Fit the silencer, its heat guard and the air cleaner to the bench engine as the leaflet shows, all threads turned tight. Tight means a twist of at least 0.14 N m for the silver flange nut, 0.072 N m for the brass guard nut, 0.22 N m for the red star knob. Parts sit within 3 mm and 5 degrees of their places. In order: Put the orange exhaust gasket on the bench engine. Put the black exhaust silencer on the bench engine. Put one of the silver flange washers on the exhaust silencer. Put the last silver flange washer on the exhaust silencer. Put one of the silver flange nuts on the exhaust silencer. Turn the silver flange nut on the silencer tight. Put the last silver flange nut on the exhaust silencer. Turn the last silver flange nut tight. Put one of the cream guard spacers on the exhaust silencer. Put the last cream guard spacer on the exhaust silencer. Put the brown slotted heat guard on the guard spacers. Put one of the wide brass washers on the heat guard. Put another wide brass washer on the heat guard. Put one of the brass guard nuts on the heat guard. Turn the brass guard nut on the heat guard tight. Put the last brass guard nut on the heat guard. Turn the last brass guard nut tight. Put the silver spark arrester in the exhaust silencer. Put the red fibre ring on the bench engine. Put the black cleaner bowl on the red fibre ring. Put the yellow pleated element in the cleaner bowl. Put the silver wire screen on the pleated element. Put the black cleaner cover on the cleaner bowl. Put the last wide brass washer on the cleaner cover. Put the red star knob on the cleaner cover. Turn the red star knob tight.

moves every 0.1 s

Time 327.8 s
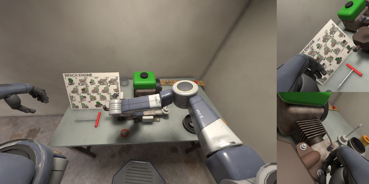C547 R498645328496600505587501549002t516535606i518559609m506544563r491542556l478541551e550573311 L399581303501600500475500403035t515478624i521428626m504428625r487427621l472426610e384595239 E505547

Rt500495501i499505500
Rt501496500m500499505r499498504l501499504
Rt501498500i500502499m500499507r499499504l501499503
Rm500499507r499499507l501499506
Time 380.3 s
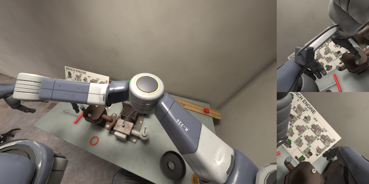C547 R431598322500600500507500600096t515488623i523605624m506605625r490541566l479539559e508552293 L400581303501600500475500403035t515478624i521428626m504428625r487427621l472426610e384594238 E505547

hold
hold
R501495499e499497499 L501495499e500498502
R501489499e499490499 L501488499e500491502
R501482499e499483499 L501482499e500483501
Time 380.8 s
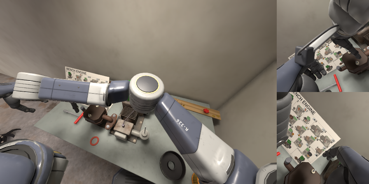C547 R431598322500600500507500600096t515488623i523606624m506606625r490541566l479539559e508552293 L400580303501600500475500403035t515478624i521428626m504428625r487427621l472426610e384594239 E505547

R501476498e498479498 L501477498e499478501
R502474498e498479498 L501475498e498477501
R502478499e499481499 L501477499e499479501
R501481499e499482499 L501480499e501481501
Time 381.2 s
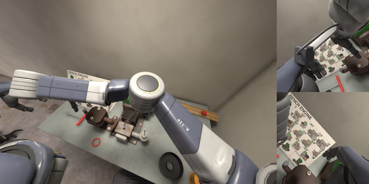C547 R431596322500600500507500600096t515488623i523606624m506606625r490541566l479539559e508551293 L400579303501600500475500403035t515478624i521428626m504428625r487427621l472426610e383592240 E505547

R501480499e498480499 L501479499e501481500
R501478499e498479499 L501478499e500479500
R502478499e499479499 L501478499e500479500
R502478498e499480499 L502479498e500480500
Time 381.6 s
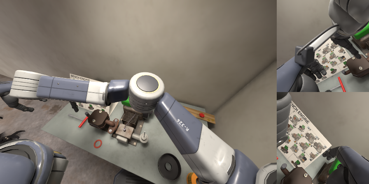C547 R431596322500600500507500600096t515488623i523606624m506606625r490541566l479539559e508551293 L400579303501600500475500403035t515478624i521428626m504428625r487427621l472426610e383592239 E505547

R501480498e498481499 L502480498e500481500
R501482499e498482499 L501481499e501482500
R501486499e499483500 L501485499e503486498
R501492499e498490499 L501493499
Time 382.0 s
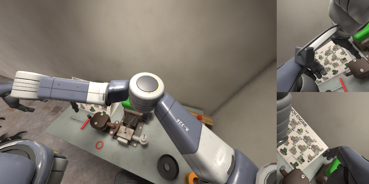C547 R431598322500600500507500600096t515488623i523606624m506606625r490541566l479539559e508552293 L400580303501600500475500403035t515478624i521428626m504428625r487427621l472426610e384593239 E505547

hold
hold
hold
hold
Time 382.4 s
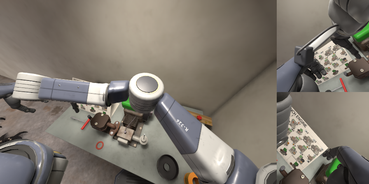C547 R431598322500600500507500600096t515488623i523606624m506606625r490541566l479539559e508552292 L400581303501600500475500403035t515478624i521428626m504428625r487427621l472426610e384594239 E505547

R502499498
hold
hold
Re497506499
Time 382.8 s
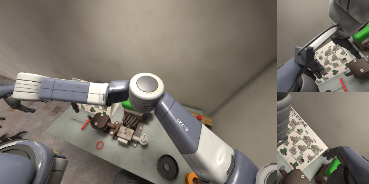C547 R431598322500600500507500600096t515488623i523606624m506606625r490541566l479539559e508552293 L400581303501600500475500403035t515478624i521428626m504428625r487427621l472426610e384594239 E505547

Re498514500
Re496516499
hold
hold
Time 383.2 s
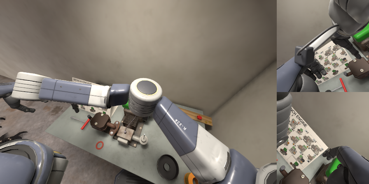C547 R431598322500600500507500600096t515488623i523606624m506606625r490541566l479539559e508557293 L400580303501600500475500403035t515478624i521428626m504428625r487427621l472426610e384594239 E505547

hold
hold
B501501501
B504505507
L501499499 B510512518
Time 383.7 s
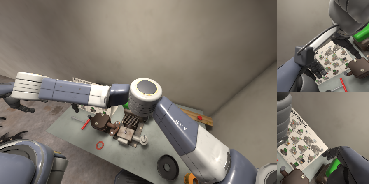C547 R431598322500600500507500600096t515488623i523606624m506606625r490541566l479539559e506557294 L400580303501600500475500403035t515478624i521428626m504428625r487427621l472426610e383594239 E505547

R499500500 B517519529
B523527540
B528534549
B532539557
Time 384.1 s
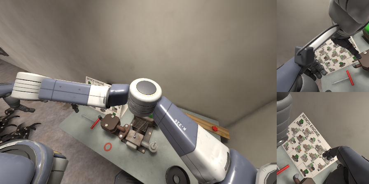C547 R430598322500600500507500600096t515488623i523606624m506606625r490541566l479539559e506557293 L399580303500600500475500403035t515478624i521428626m504428625r487427621l472426610e383594239 E505547

B536543563
B538547569
B540550573
B541552575
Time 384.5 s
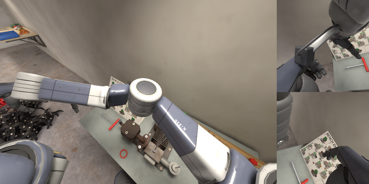C547 R430598322500600500507500600096t515488623i523606624m506606625r490541566l479539559e502557295 L399580303501600500475500403035t515478624i521428626m504428625r487427621l472426610e380594238 E505547

B541552576
B540551574
B539549571
B537546567
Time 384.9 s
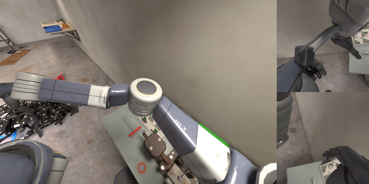C547 R431598321500600500507500600096t515488623i523606624m506606625r490541566l479539559e508556292 L400580303501600500475500403035t515478624i521428626m504428625r487427621l472426610e384594238 E505547

B533541561
B529536553
B525530544
B520523535
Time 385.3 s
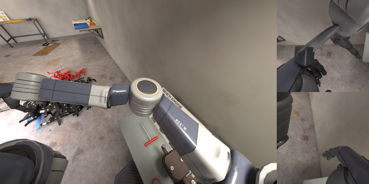C547 R431598321500600500507500600096t515488623i523606624m506606625r490541566l479539559e506556294 L400580303501600500475500403035t515478624i521428626m504428625r487427621l472426610e383593238 E505547

B514516525
B508509513
hold
hold
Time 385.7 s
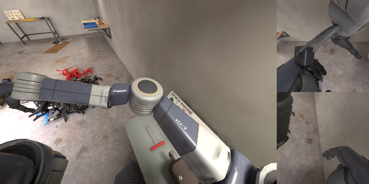C547 R432598321500600500507500600096t515488623i523606624m506606625r490541566l479539559e509556293 L401580303501600500475500403035t515478624i521428626m504428625r487427621l472426610e385593238 E505547

hold
hold
hold
hold
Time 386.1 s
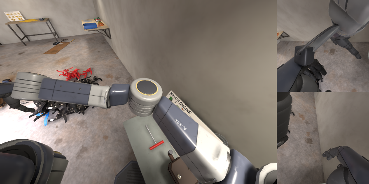C547 R431597322500600500507500600096t515488623i523606624m506606625r490541566l479539559e507557293 L400580303500600500475500403035t515478624i521428626m504428625r487427621l472426610e383594239 E505547

hold
hold
R503498498 E496500
E478500
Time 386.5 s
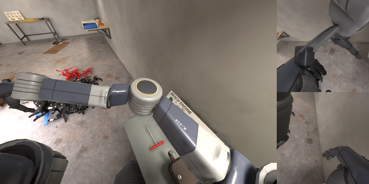C547 R431598322500600500507500600096t515488623i523606624m506606625r490541566l479539559e507557293 L400580303501600500476500403035t515478624i521428626m504428625r487427621l472426610e384593239 E504547

E449500
E415500
E386500
E366500
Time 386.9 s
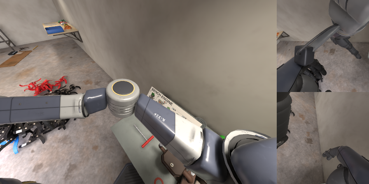C547 R406598295500600500476500597096t515488623i523606624m506606625r490541566l479539559e488556291 L382580268501600500507500400035t515478624i521428626m504428625r487427621l472426610e386593202 E487547

E356500
E358500
E373500
L502499500 E398500
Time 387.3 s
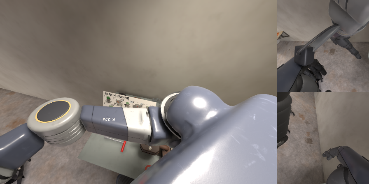C547 R385598227500600500424500565096t515488623i523606624m506606625r490541566l479539559e454557271 L382580191501600500563500422035t515478624i521428626m504428625r487427621l472426610e423594140 E451547

E432500
hold
hold
hold
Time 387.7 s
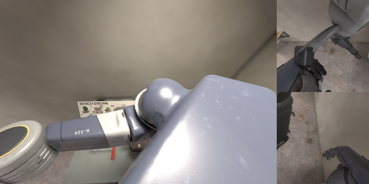C547 R389598200500600500411500546096t515488623i523606624m506606625r490541566l479539559e446557259 L393580165500600501579500439035t515478624i521428626m504428625r487427621l472426610e445594124 E438547

hold
hold
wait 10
R506497514500501500500t500506501i500496501m500497500
R510495529500503500500t500515501i500486501m500489500
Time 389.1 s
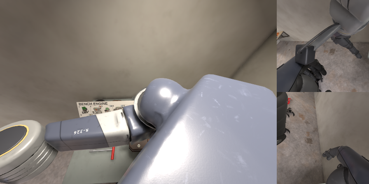C547 R390597202500600500411500546096t515489623i523605624m506606625r490541566l479539559e445557261 L394580164500600501580500439035t515478624i521428626m504428625r487427621l472426610e446594124 E438547

R513496541499504499500t500516501i500485501m500488500
R516498548499505499500t500513500i500488500m500488500e493503545
R517500551499505499500t500512500i500489500m501488500e497501549
R518500550499506498500t500514500i500488500m501488500e500502546
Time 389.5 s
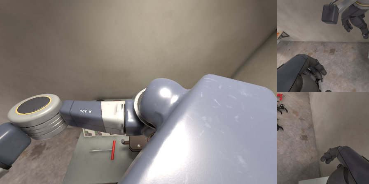C547 R395596221501600499415501552067t515507624i523588625m506590625r490541566l479539559e442557282 L394580163500600500579500439035t515478624i521428626m504428625r487427621l472426610e446593123 E438547

R517501549500506498500t500515500i500488500m500488500e504492545
R517502549500506499500t500512500i500488500m500488500e509479546
R518504551499507499500t500509500i500488500m500488500e515472547
R517504551499507498500t500507500i500495500m500488500e519471544
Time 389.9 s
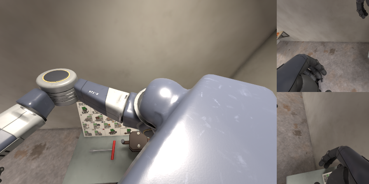C547 R402598240502600498419503559039t515522624i523574626m506577625r490541566l479539559e446551303 L394581163500600501580500439035t515478624i521428626m504428625r487427621l472426610e447594123 E438547

R517504551499507498500t500502500i500495500m500495500e520482541
R517505550499508498500t500499500i500499500m500498500e521495541
R517506550499508498500t500503499i500495499m500499499r500500499l500500499
R516506550499508498500t500502500i500498500m500497500r500499500l500499500
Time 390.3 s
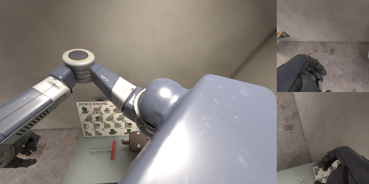C547 R409600265504600495428506569028t515525624i523568625m506569625r490541566l479539559e456547322 L394580163500600501580500439035t515478624i521428626m504428625r487427621l472426610e446594123 E438547

R516507550499508498500t500504499i500498499m500498499r500500499l500499500e528504537
R517508550499508499500t501506499i500497500m500497500r500500497l500500498e531503534
R517508550499508499500t500499500i500501500m500499500r500500501l500500501e534505533
R517509549499508499500t500498501m500500501r500500501e535505529
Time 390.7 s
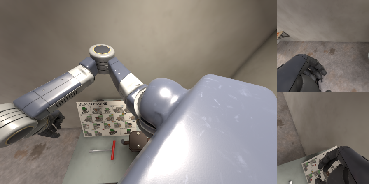C547 R416604287506600492438509577020t516530623i523565625m506566625r490540564l478539558e470549338 L394580163500600501579500439035t515478624i521428626m504428625r487427621l472426610e446594123 E438547

R516510549499509499500
R516511549499509499500
R516512549499508499500e539508521
R516513549499508499500e540507518
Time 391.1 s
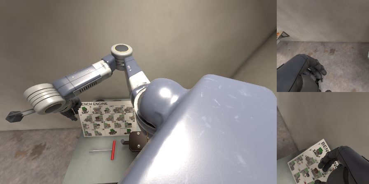C547 R423609309506599490448512585025t515527625i523567625m506567626r490540566l478539560e487552349 L394580163500600501580500439035t515478624i521428626m504428625r487427621l472426610e447594123 E438547

R517514549499509499500e538508514
R517516548499509499500e538509512
R516517547498508499500e536512509
R515518547498508499500e534517507
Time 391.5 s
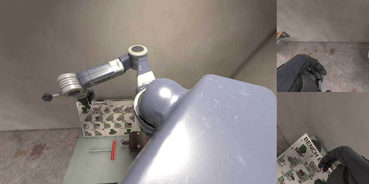C547 R429615328506599487459515590025t515527625i523567625m506567626r490540566l478539560e504557355 L394580163500600501580500439035t515478624i521428626m504428625r487427621l472426610e446594123 E438547

R515519546499508500500
R515521545499508500500
R515523545499508500500
R515525543499508500500e521510500
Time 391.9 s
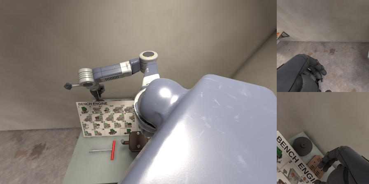C547 R436625351505598483472518594025t515527625i523567625m506567626r490540566l478539560e517564356 L394580163500600501579500439035t515478624i521428626m504428625r487427621l472426610e446593123 E438547

R514528541499507500500
R513530540499507500500
R513534537499507500500
R512537535499507500500e503516498
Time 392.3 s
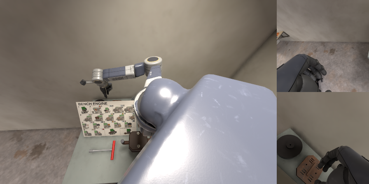C547 R441637367503598480481520596025t515527625i523567625m506567626r490540566l478539560e523571355 L394579163500600501580500439035t515478624i521428626m504428625r487427621l472426610e446593123 E438547

R511540531500506500500
R509542526500505500500
R507545519499505500500
R505545513499505500500e490522495
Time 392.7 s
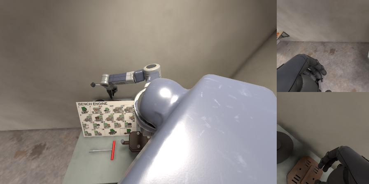C547 R445659380502598478491522597025t515527625i523567625m506567626r490540566l478539560e522580354 L394580163500600500580500439035t515478624i521428626m504428625r487427621l472426610e446593123 E438547

R503538507500504500500
R502529503501503500500
R501515500
R501503500
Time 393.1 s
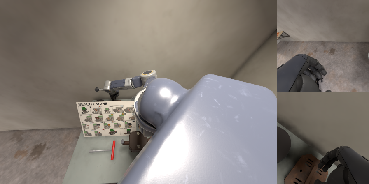C547 R446672382501597478495522597025t515527625i523567625m506567626r490540566l478539560e519587352 L394580163500600500580500439035t515478624i521428626m504428625r487427621l472426610e446594123 E438547

R501499500
hold
hold
Re495488504
R500500499e490477507
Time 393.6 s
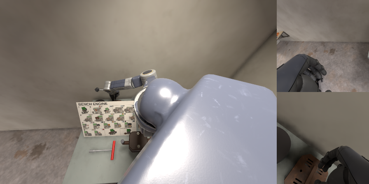C547 R446672383501598478495522597025t515527625i523567625m506567626r490540566l478539560e518585352 L394580163500600500580500439035t515478624i521428626m504428625r487427621l472426610e446594123 E438547

Re487473507
R501499499499500500500e485473506
Re485474504
Re487478502
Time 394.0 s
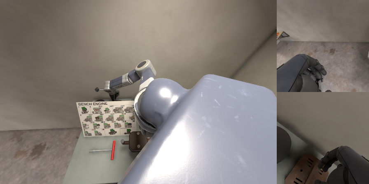C547 R446672382501597477495523597025t515527625i523567625m506567626r490540566l478539560e512574355 L394580163500600500580500439035t515478624i521428626m504428625r487427621l472426610e446594123 E438547

hold
hold
hold
R501506499
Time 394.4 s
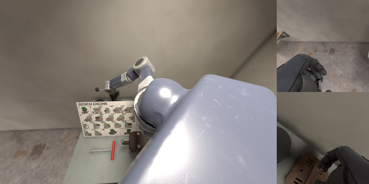C547 R446672383501597477495523597025t515527625i523567625m506567626r490540566l478539560e510571355 L394580163500600500580500439035t515478624i521428626m504428625r487427621l472426610e446594123 E438547

R500513499e498514498
R500516499e500520497
R500516499e501518496
R501514500500501500500e497513497
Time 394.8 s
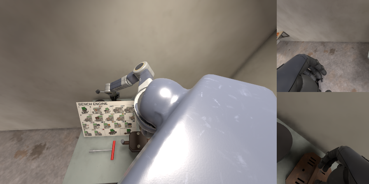C547 R446679382501597477495523597025t515527625i523567625m506567626r490540566l478539560e510578354 L394580163500600500579500439035t515478624i521428626m504428625r487427621l472426610e446594123 E438547

R501512500
R501507499
hold
hold
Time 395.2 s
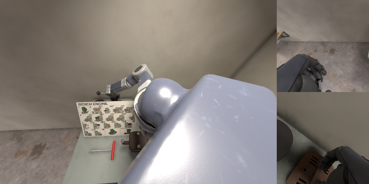C547 R446682382501597477496523597025t515527625i523567625m506567626r490540566l478539560e509580353 L394580163500600500580500439035t515478624i521428626m504428625r487427621l472426610e446593123 E438547

R500499504502487501500t500498500i500501500m500502500
R500499508504475501500
R501499509504471502500m500501500e516504500
R501499508504471502500e518505499
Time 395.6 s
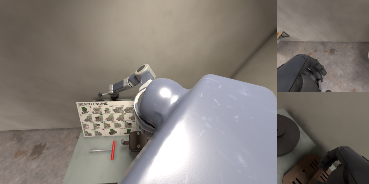C547 R446682385506598482466519592028t515525625i523568625m506568626r490540566l478539560e514581354 L394580163500600500579500439035t515478624i521428626m504428625r487427621l472426610e446594123 E438547

R501499507504471502500e513501500
R501499505504471503500e510498501
R502499501503471503500
R504499495503472503500
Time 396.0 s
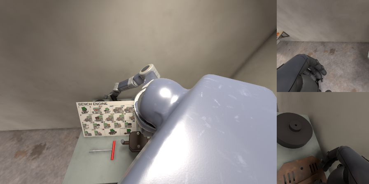C547 R446682388509599491429513570028t515525625i523568625m506568626r490540566l478539560e519580354 L394580163500600500580500439035t515478624i521428626m504428625r487427621l472426610e446593123 E438547

R503499493503474504500
R502499493502476504500
R502500493502475503500e522532486
R503500492502473503500e518537483
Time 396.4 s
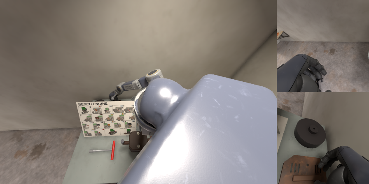C547 R446682385505600497408506538028t515525625i523568625m506568626r490540566l478539560e528589350 L394580163500600500580500439035t515478624i521428626m504428625r487427621l472426610e446593123 E438547

R503500491501472504500e510531484
R503500490501471504500e501523488
R502501491501475504500e496516492
R501500495501486502500
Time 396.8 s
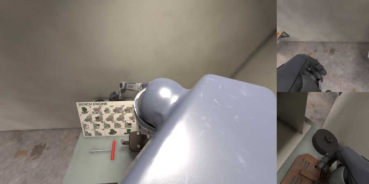C547 R447682382501600499400501503028t515525625i523568625m506568626r490540566l478539560e530600345 L394580163500600500580500439035t515478624i521428626m504428625r487427621l472426610e446594123 E438547

hold
R501499499500499500500
R501500499
hold
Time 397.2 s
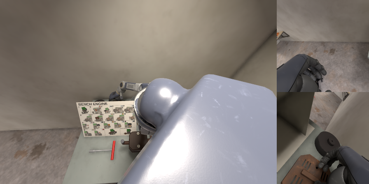C547 R447682381500600499400500495028t515525625i523568625m506568626r490540566l478539560e530600345 L394580163500600500580500439035t515478624i521428626m504428625r487427621l472426610e446594123 E438547

R501502500
R501509501
R501514501501501499500
R501515500
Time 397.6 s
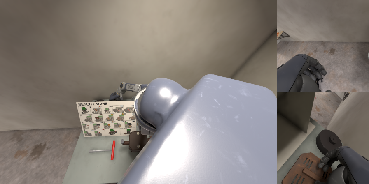C547 R447686381500600500400500495028t515525625i523568625m506568626r490540566l478539560e528602344 L394580163500600500580500439035t515478624i521428626m504428625r487427621l472426610e446594123 E438547

R501514500
R501512500
R501508500
hold
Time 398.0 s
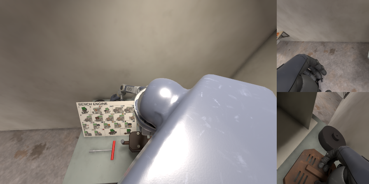C547 R447692381501600500400501496028t515525625i523568625m506568626r490540566l478539560e526605342 L394580163500600500580500439035t515478624i521428626m504428625r487427621l472426610e446594123 E438547

hold
hold
Rt500506500i500496500m500495500
hold
Rt500506500i500496500m500494500
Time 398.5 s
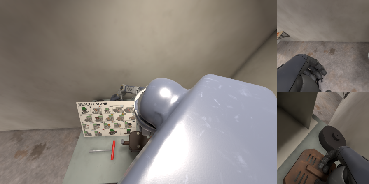C547 R447692381501600500400501496021t515529625i523565625m506565626r490540566l478539560e526605342 L394580163500600500580500439035t515478624i521428626m504428625r487427621l472426610e446594123 E438547

Rt500505500i500495500m500494500
Rt500505500m500494500
Rt500505500i500495500m500495500
Rt500505500i500495500m500500499
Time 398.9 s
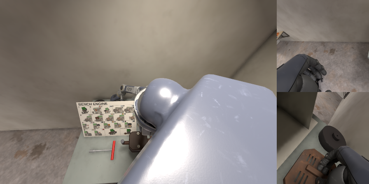C547 R447692381501600500400501496012t515533625i523560625m507560626r490540566l478539560e526605342 L394580163500600500580500439035t515478624i521428626m504428625r487427621l472426610e446594123 E438547

Rt500505498i500499499m500497498l501500499
Rt501511496i499497498m499494497r500500497l501501498
Rt501515494i499494497m499491496l501500497
Rt501514495m499492497r500500497l501500497
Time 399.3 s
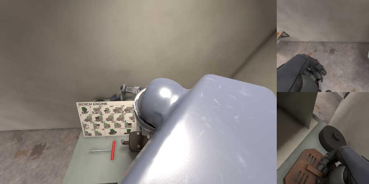C547 R447692381501600500400501496010t515535624i523560625m506560625r490540565l479539559e526605342 L394580163500600500580500439035t515478624i521428626m504428625r487427621l472426610e446594123 E438547

Rm500492497r500500497l501500497
Rr500500497
Rr500500497l500500498
Rr500500497l500500498
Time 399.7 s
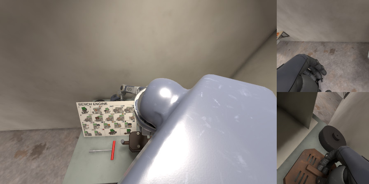C547 R447692381501600500400501496009t515535624i524559625m507559625r490540561l479539555e526605342 L394580163500600500580500439035t515478624i521428626m504428625r487427621l472426610e446594123 E438547

R501497499
R500490499r500501497l500501498
R500480500
R501472500e512483509
